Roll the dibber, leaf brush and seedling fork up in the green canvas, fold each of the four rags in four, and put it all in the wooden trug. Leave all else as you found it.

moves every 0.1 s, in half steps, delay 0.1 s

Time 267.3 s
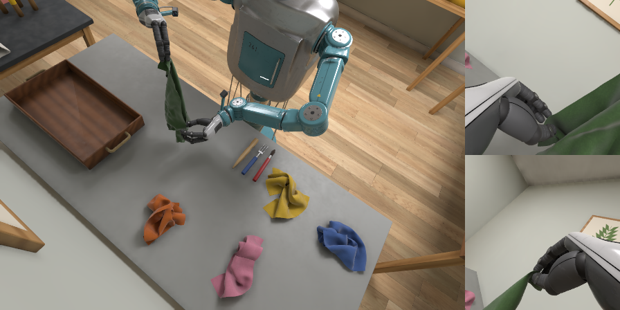C561 R467627393525565428521424439000t516542622i521556624m505557623e437636510 L480693377402518502502500600011t515468624i521444626m504441625e587661376

Lt500496500m500505500
Lt500495500m500505500
Lt500495500m500504500
Lt500495500i500504499m500505500
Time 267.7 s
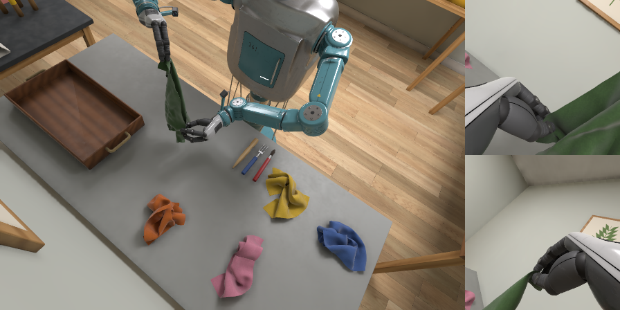C561 R467627393525565428521424439000t516542622i521556624m505557623e437636510 L480693377402518502502500600001t516463624i521449626m504447625e587661376

Lt500495500m500505500
Lt500494500m500505500
Li500502499m500501499
Lt501491497i499506498m500503498
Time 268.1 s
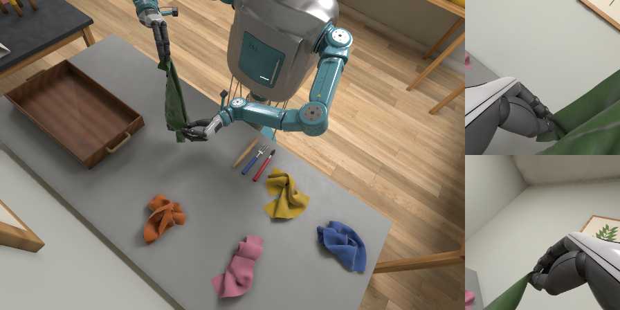C561 R467627393525565428521424439000t516542622i521556624m505557623e437636510 L480693377402518502502500600000t515462626i522449626m504451626e587661376

Lt501486495i498510496m500505497
Lt502483494i498513495m500507497
hold
hold
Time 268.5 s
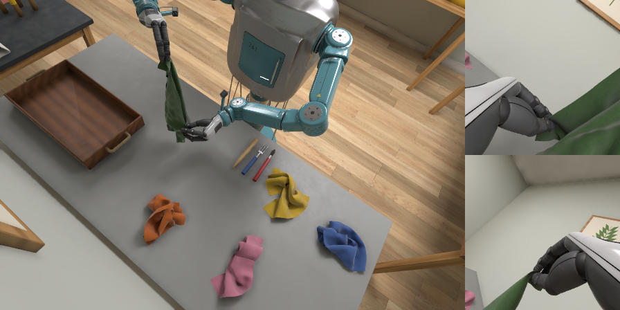C561 R467627393525565428521424439000t516542622i521556624m505557623e437636510 L480693377402518502502500600000t514461625i521450626m504452626e587661376

Lt502483494
hold
R500500500500502500500 L502500499499506498500
R500500500500504500500 L502498496495510496500
R500502500500506500500 L505498494491514494500
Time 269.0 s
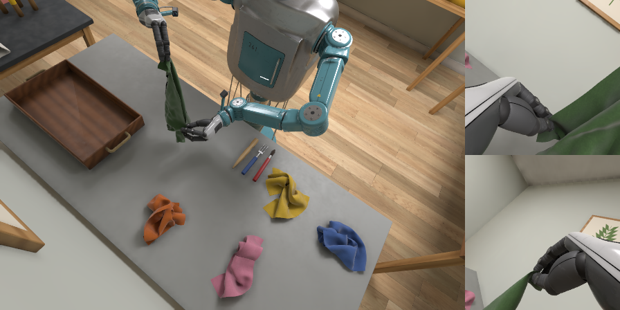C561 R467627393524565428521424439000t516542622i521556624m505557623e437635510 L480693377402518503503500600000t514461625i521451625m503452626e588660375

R499502498500508500500 L505498494490516493500
R499502498501508502500e503468510 L505496494490518493500
R499500498501508502500 L505496494490518493500
R497502500502508499500 L506496491488520491500
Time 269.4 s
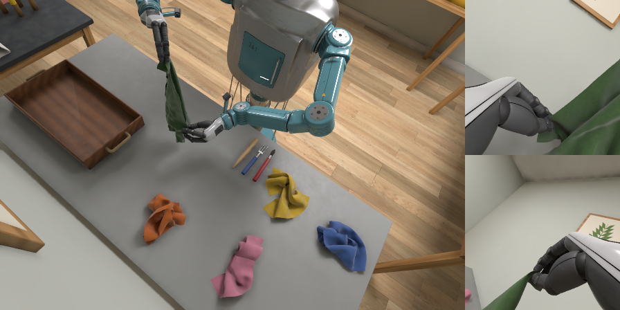C561 R467628393521565427518424438000t516542622i521556624m505557623e438631511 L480692376403523513515507599000t514460625i521451625m503452626e591657373

R496504501502508499500 L506494491488520491500
R496504501503508500500 L506494491487520490500
R497504500501510502500e502486503 L506492491487522490500
R497504500500510500500 L504490489486524491500
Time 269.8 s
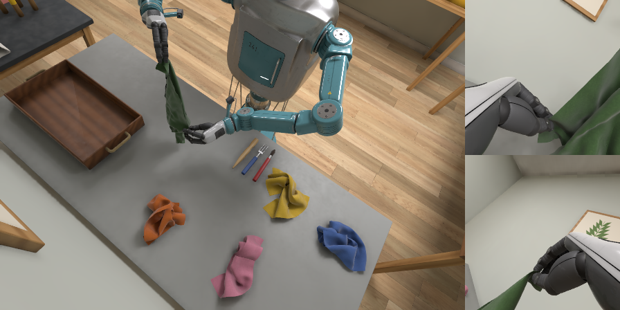C561 R466628393517566426514425436000t516542622i521556624m505557623e438626513 L482692375408531524529514595000t514460625i521451625m503452626e595652372

R496502498500510500500 L504490489486524491500
R493504498502510499500 L506490488484524489500
R493504498503510500500 L506488488484526489500
R494506499501512502500 L506488491484528489500
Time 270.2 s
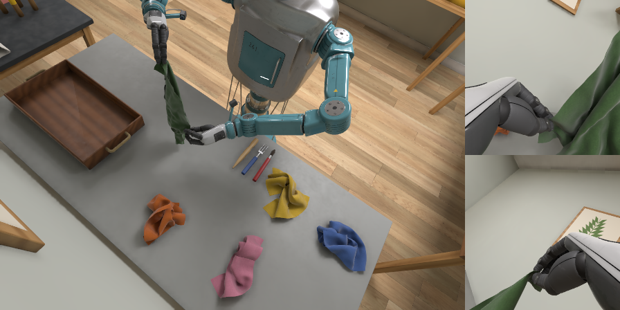C561 R465629393511566426509425435000t516542622i521556624m505557623e438628513 L483690373415540535546521586000t514460625i521451625m503452626e599647371

R493506500500512500500 L504486489484528489500
R492506499500512500500 L504486489483528488500
R490506500500512500500 L504486489483528488500
R492508499503512500500 L504484489483528488500
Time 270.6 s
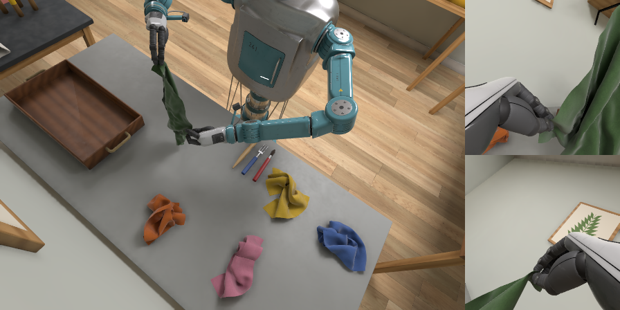C561 R463630393505567426504425433000t516542622i521556624m505557623e438632512 L485688372427551546564525573000t514460625i521451625m503452626e602647370

R492508499503512500500 L505484486483528488500
R492506499500512500500 L505484486483528488500
R492508499500512500500 L504484489483530488500
R490508500503512500500 L504482492482530486500
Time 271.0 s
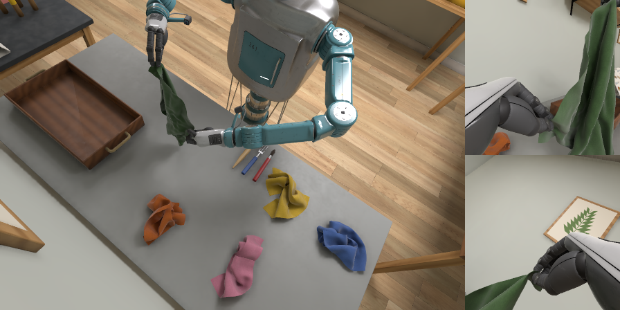C561 R461632392498567426498426433000t516542622i521556624m505557623e437634511 L486685369443563552579527555000t514460625i521451625m503452626e603652371

R490508500503512500500 L504482489482530486500
R489508498503514500500 L506480491480516487500
R489510498502514499500 L505480494476496488500
R489510498502514499500 L506480495473484488500
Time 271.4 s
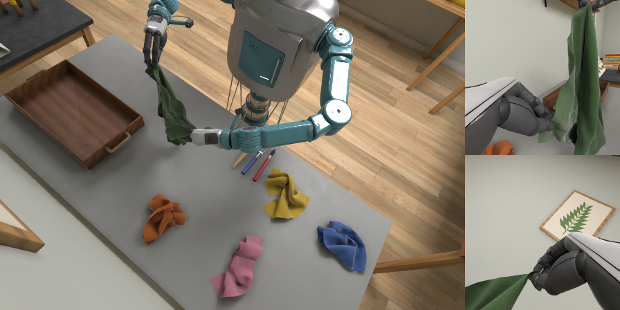C561 R459633392491569428492427432000t516542622i521556624m505557623e437635509 L488682367459575552590524536000t514460625i521451625m503452626e598650371

R487510500503516500500 L508478494473480488500
R486510501503516500500 L506476495473478488500
R486510501504516499500e499500496 L506474495473478488500e492382516
R483510500504514499500e501496492 L506472495473478488500
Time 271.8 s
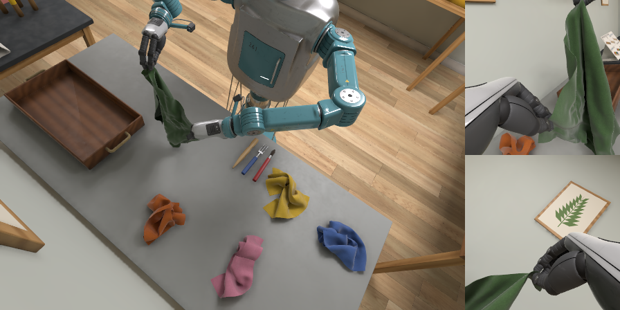C561 R456636392484570430484428432000t516542622i521556624m505557623e438636508 L489678365461587531587524543000t514460625i521451625m503452626e600633371

R483512500503514500500e501498492 L507472492473480488500
R483512500502514499500 L504472492473480488500
R484512499502514499500 L503472490474478489500
R482514499504514499500 L503472490474478489500
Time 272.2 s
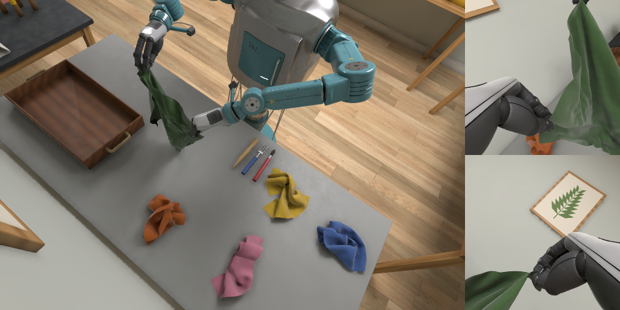C561 R452638392477571434477430433000t516542622i521556624m505557623e438636506 L491673363466594508582526551000t514460625i521451625m503452626e597614375

R482514499504514499500 L504472492477480490500
R482514499504514499500 L503472490478480497500
R483514498502514499500 L503472490479482506500e494484509
R483514498502512499500 L504472489481482512500
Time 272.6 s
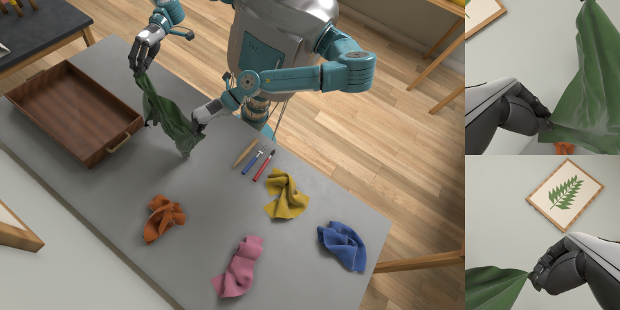C561 R448641392472573438470432433000t516542622i521556624m505557623e438637504 L492667360472595487576531558000t514460625i521451625m503452626e595609378

R482516499502512499500 L505472486482482513500
R479514498504512499500 L502470486482482513500
R480514497504510499500 L502470486484484512500
R482514499502510499500 L502472486484484512500
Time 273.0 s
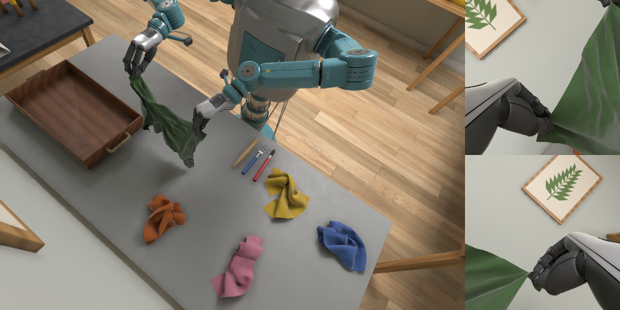C561 R444644392467575442463433435000t516542622i521556624m505557623e438638502 L492660357466589471565545562000t514460625i521451625m503453625e595608379

R482516499502510499500 L502474486486484511500
R483514498502510499500 L499474488486486511500
R483514498502508499500 L499474488487488510500
R483512498502508499500 L500476487487488510500e489494506
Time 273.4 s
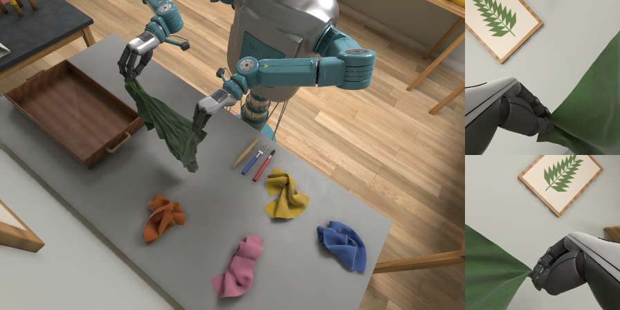C561 R440647392464576446458435437000t516542622i521556624m505557623e439639500 L492654353463583458554556563000t514460625i521451625m503453625e593608379

R483512498502508499500 L500478487489488508500e489494506
L500486490492492506500e491496504
R496504501 L499494496
hold
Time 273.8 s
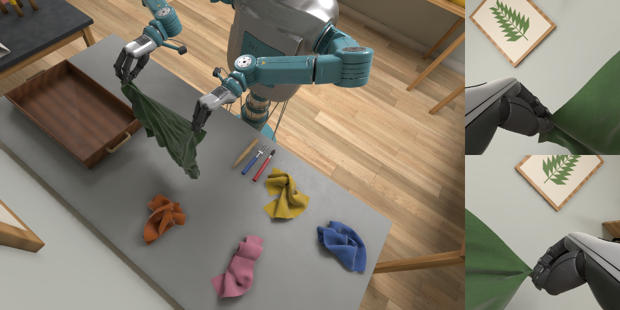C561 R437649391462577448455436438000t516542622i521556624m505557623e439640499 L492650351462577449545564562000t514460625i521451625m503453625e591607380

hold
hold
hold
hold
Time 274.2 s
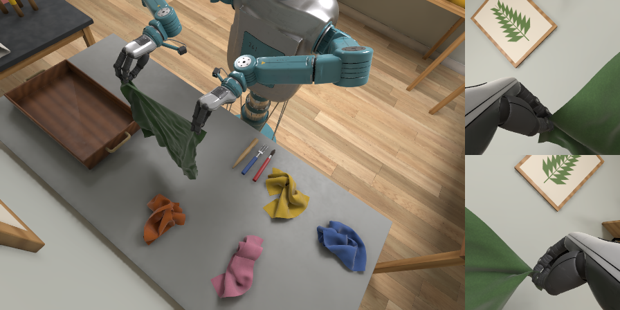C561 R437650391462577448455436438000t516542622i521556624m505557623e439640499 L492650351462577448545564562000t514460625i521451625m503453625e591607380

hold
hold
R488506481 L490506483
R475510464498500501500 L476512465498500501500
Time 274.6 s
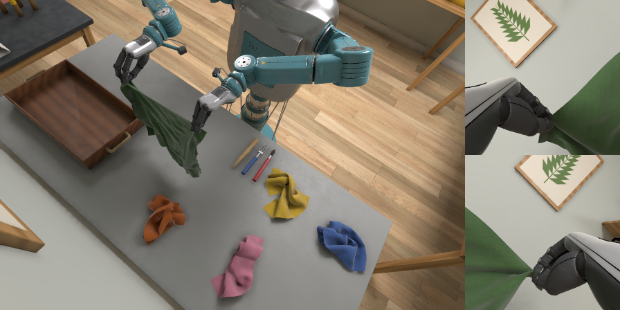C561 R437650391462577448455436438000t516542622i521556624m505557623e439640499 L492650351462577448545564562000t514460625i521451625m503453625e591607380

R469516456e507504472 L468516457
R470518457498500501500e508504471 L469518458498500501500
R475520464e508508474 L474520465498500501500
R478524467497500502500e508512477 L479522468497500502500
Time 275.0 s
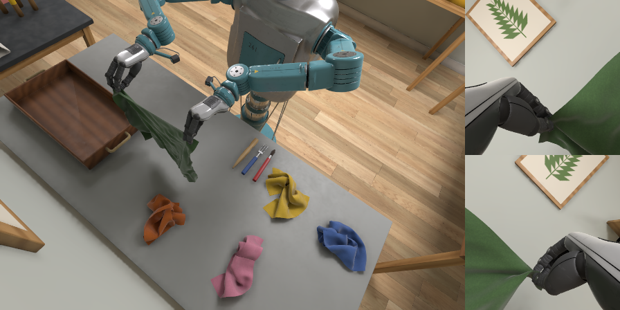C561 R431652383461576448455435439000t516542622i521556624m505557623e440641494 L486653343462576448545565562000t514460625i521451625m503453625e587612379

R481528472e507516480 L481526474
R486528478 L486530481497500502500
R494530492498500501500 L494532492
R502536503 L502536503500500500500
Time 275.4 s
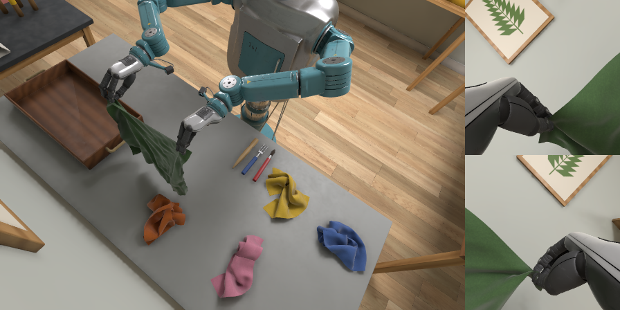C561 R427658377461575447455434440000t516542622i521556624m505557623e442644490 L482658337461575446544566561000t514460625i521451625m503453625e583617379

R512542516500500500500 L511540514502500499500e499514496
R519548526502500499500 L518546524502500499500e504510495
R525552534503500498500 L525552534502500499500e508510494
R529550538503500498500 L530552540503500498500e510512493
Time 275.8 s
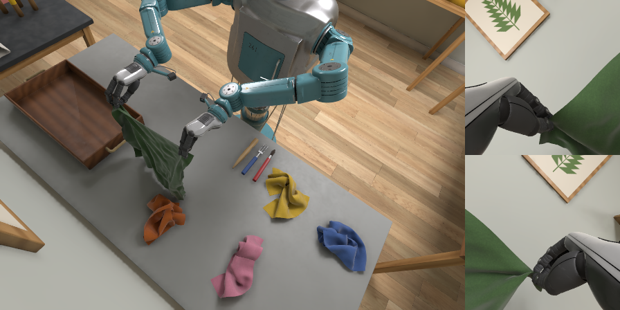C561 R429667380461575447455434439000t516542622i521556624m505557623e441649492 L484666340461575447544566561000t514460625i521451625m503453625e583620378

R528558541505500496500 L530558540505500496500
R528554537505500496500 L528552537505500496500
R529552538506500495500 L529552538506500495500
R530550540506500495500e497512522 L530550540506500495500
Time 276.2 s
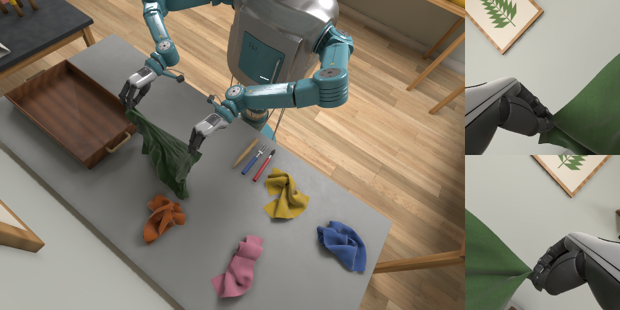C561 R435678388462577449454436438000t516543622i521556624m505557623e440654498 L490678348462577449546564562000t514460625i521451625m503453625e584624376

R530550540506500495500 L530550540508500494500e502516496
R530550540508500494500 L530552540508500494500e500514497
R530550543508500494500 L531550542508500494500e500514497
R531550542508500494500 L532550543508500494500e500518497
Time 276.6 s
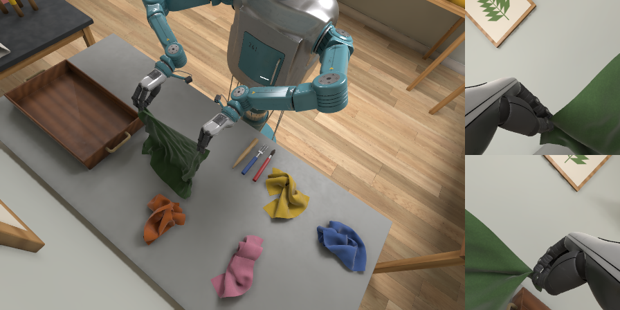C561 R441688396465581453452441435000t516543622i521556624m505557623e440657503 L497688356465581453548559565000t514460625i521451625m503453625e585628375

R532552543508500494500 L532550543508500494500e496524498
R532550543508500494500 L532550543506500495500e505536494
R532550543508500494500 L531552544507500492500e507548492
R532548543508500494500 L532548543508498494500e506544495
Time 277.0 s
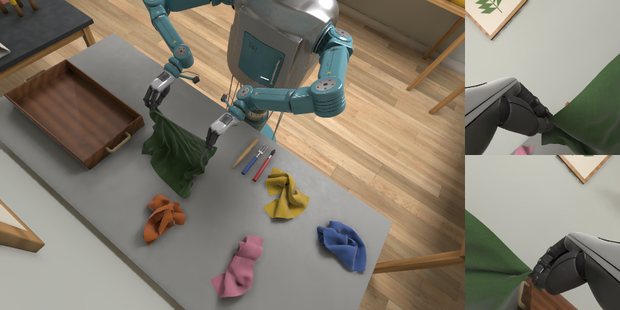C561 R448699406469585457450447432000t516543622i521556624m505557623e440661507 L503699366468585457550553568000t514460625i521451625m503453625e586633374

R534550545509500496500 L532550543508500494500e499534498
R530548543508500494500 L531548542508500494500e496528501
R531550542508500494500 L531548542508500494500e494528502
R531546542508500494500 L531546542508500494500e494532505
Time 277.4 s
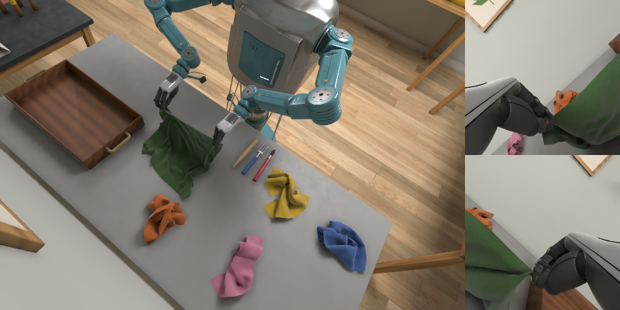C561 R455709415472588462448453429000t516543622i521556624m505557623e441664511 L510709375472588462552547571000t514460625i521451625m503453625e586641373

R531544542508500494500 L532546543508500494500e494532505
R531546542508500494500 L531544542508500494500e492532506
R530544540506500495500 L528542541506500495500e498538504
R530542540506500495500 L530542540506500495500e508552504
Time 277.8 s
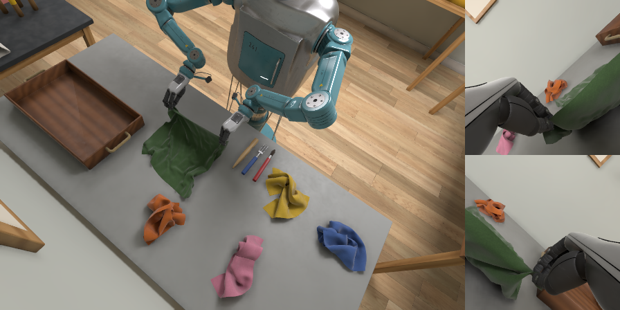C561 R461719424476591467446459427000t516543622i521556624m505557623e442668514 L517719384476591467554541574000t514460625i521451625m503453626e585647374

R527538540508500497500 L530540540506500495500e511550504
R529538538508500494500 L529538538506500495500e503540508
R528534537508500494500 L528534537506500495500e498530507
R526534538508500494500 L528534537508500494500
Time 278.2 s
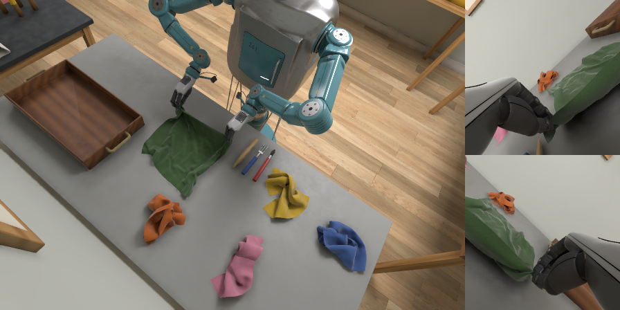C561 R468727432479593471445464425000t516543622i521556624m505557623e443671517 L523727392479593471555536575000t514460625i521451625m503452626e586656375

R526530535508500494500 L526532535508500494500
R525528534508500494500 L525528534508500494500
R525526534508500494500 L524526532508500494500
R524524532506500495500 L524524532508500494500e496518508
